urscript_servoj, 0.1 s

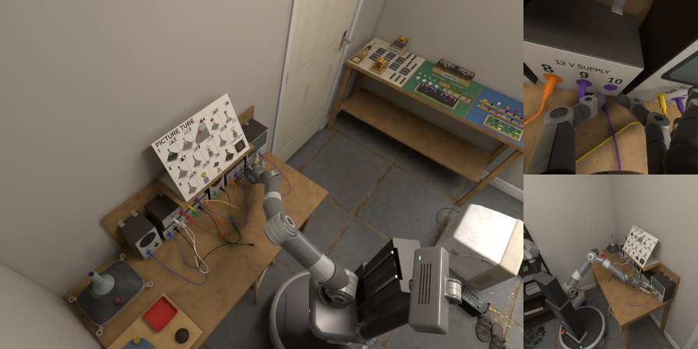R joints 14 51 -58 97 99 43 -26, 546 -615 47, 54 -54 -64, -53 -81 24, 20, tips 0 -22 176, 30 124 157, 0 21 179, -30 123 158. Torso joints 532. Camera 449 423 1460, 0 -59 -81, -99 -10 7
servoj([0.2518, 0.8909, -1.0040, 1.6901, 1.7270, 0.7453, -0.4514])
rq_move(221)
set_thumb([0.000, -0.022, 0.176])
set_index([0.030, 0.124, 0.157])
set_middle([0.000, 0.021, 0.179])
set_ring([-0.030, 0.123, 0.158])
set_torso([0.532])

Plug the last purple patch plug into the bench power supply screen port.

servoj([0.2329, 0.8975, -1.0126, 1.7153, 1.8117, 0.7281, -0.5339])
rq_move(218)
set_thumb([0.000, -0.025, 0.176])
set_middle([0.000, 0.021, 0.178])
set_ring([-0.030, 0.124, 0.157])
